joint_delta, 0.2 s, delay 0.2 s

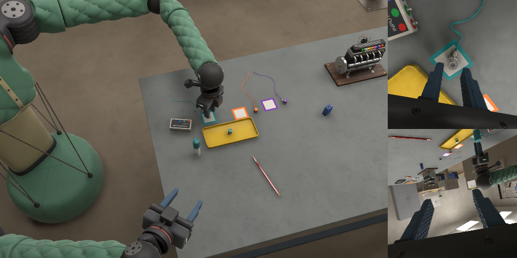R joints 78 13 -48 54 115 -81 119, 1004 68 277, -14 91 -40, -99 -15 0, 60. L joints 74 62 -72 97 83 -95 -146, 796 464 38, -1 0 -100, -2 100 0, 27. Torso joints 582. Camera 1230 -155 1108, -34 41 -84, 80 60 -3

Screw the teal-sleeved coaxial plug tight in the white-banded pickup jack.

R500500500500500500499500 L548495525497529434503534
